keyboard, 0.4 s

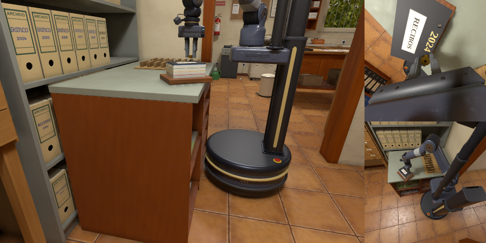R 40 77 1006, 0 100 0, -86 0 51, 25. Base. Camera 968, 1 38 93, 100 -1 0

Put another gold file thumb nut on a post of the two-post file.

> f6 x25
